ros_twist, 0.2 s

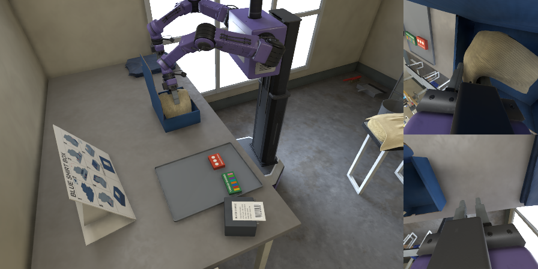R 522 -287 197, 0 0 -100, 16 -99 0, 24. L 492 54 120, -9 51 -86, 13 -85 -51, 35. Base. Camera 593 1207 894, -15 -73 -66, -97 24 -5

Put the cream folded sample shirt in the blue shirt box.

right_twist: {linear: {x: 0.000, y: 0.000, z: 0.000}, angular: {x: 0.00, y: 0.00, z: 0.00}}
right_gripper: {position: 0.024}
left_twist: {linear: {x: 0.007, y: -0.030, z: -0.080}, angular: {x: -0.01, y: 0.02, z: 0.00}}
left_gripper: {position: 0.026}
cmd_vel: {linear: {x: 0.000, y: 0.000}, angular: {z: 0.00}}
